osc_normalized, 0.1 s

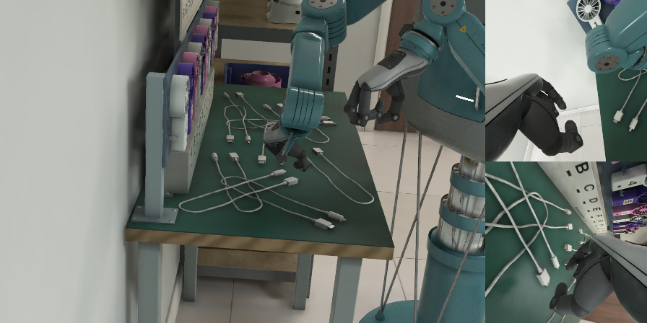R 438 -105 42, -54 -11 -84, 20 -98 0, 15, tips 17 26 106, 17 68 107, 6 44 74. L 446 138 211, 0 0 -100, -100 0 0, 13, tips 18 -27 106, 17 -67 107, 6 -43 75. Base. Camera 1181 1011 605, -45 -80 -39, -88 46 6

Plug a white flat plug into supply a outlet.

[-0.001, 0.001, -0.035, 0.000, 0.000, 0.000, 0.69, 0.000, 0.000, 0.000, 0.000, 0.000, 0.000, 0.000, 0.000, 0.000, 0.000, 0.000, 0.000, 0.000, 0.000, 0.000, 0.72, 0.000, 0.000, 0.000, 0.000, 0.000, 0.000, 0.000, 0.000, 0.000, 0.000, 0.000, 0.000]
